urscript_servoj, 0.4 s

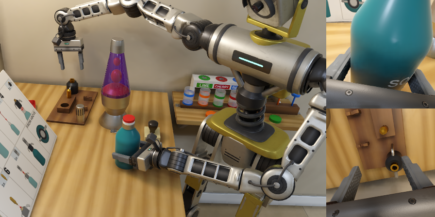R joints 1 100 -44 46 -48 76 -97, 196 -727 158, -3 13 -99, 64 -76 -12, 70. L joints 29 -1 -81 74 -109 6 -42, 315 -272 52, 18 -96 -23, -98 -18 0, 82. Torso joints 467. Base. Camera 901 313 728, -68 -52 -52, -65 75 11
servoj([0.0214, 1.7409, -0.7738, 0.7965, -0.8368, 1.3215, -1.6964]) # right
rq_move(92) # right
servoj([0.5091, -0.0180, -1.4214, 1.2944, -1.9094, 0.1086, -0.7413]) # left
rq_move(66) # left
set_torso([0.467])
set_base([0.000, 0.000, 0.0000])

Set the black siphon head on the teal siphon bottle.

servoj([0.0416, 1.6832, -0.8967, 0.7174, -0.8066, 1.1487, -1.9905]) # right
servoj([0.5079, -0.0169, -1.4199, 1.2972, -1.9108, 0.1089, -0.7411]) # left
rq_move(93) # left
set_base([0.000, 0.000, -0.0001])
